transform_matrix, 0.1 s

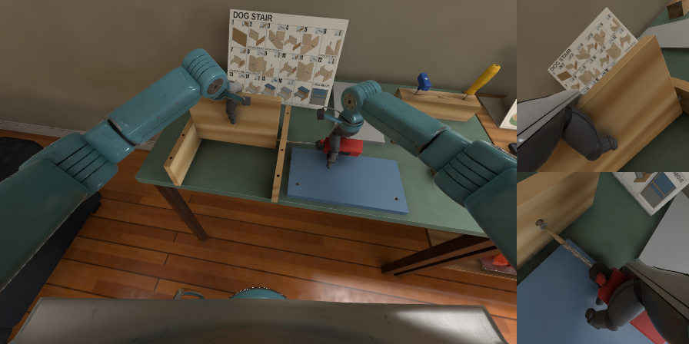R 534 -221 829, -60 12 -79, 76 -19 -62, 0, tips 20 22 123, 20 40 108, 6 30 86. L 630 78 938, 3 -1 -100, -98 20 -3, 11, tips 15 -22 123, 21 -48 125, 5 -48 124. Base. Camera 134 1 1366, 56 1 -83, 2 -100 0
right matrix: 0.223 0.765 -0.604 0.534 0.975 -0.188 0.121 -0.221 -0.021 -0.616 -0.787 0.829; gripper: 0.000; thumb: 0.020 0.022 0.123; index: 0.020 0.040 0.108; middle: 0.006 0.030 0.086
left matrix: -0.199 -0.980 0.029 0.630 -0.980 0.198 -0.005 0.078 -0.001 -0.029 -1.000 0.938; gripper: 0.011; thumb: 0.015 -0.022 0.123; index: 0.021 -0.048 0.125; middle: 0.005 -0.048 0.124
base: 0.000 0.000 0.000

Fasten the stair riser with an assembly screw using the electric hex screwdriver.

right matrix: 0.223 0.758 -0.613 0.534 0.974 -0.192 0.117 -0.216 -0.029 -0.624 -0.781 0.830; thumb: 0.024 0.048 0.119; index: 0.020 0.032 0.103; middle: 0.006 0.026 0.073
left matrix: -0.202 -0.979 0.030 0.629 -0.979 0.202 -0.009 0.075 0.003 -0.031 -1.000 0.940; gripper: 0.000; thumb: 0.019 -0.067 0.102; index: 0.018 -0.021 0.109; middle: 0.005 -0.033 0.114
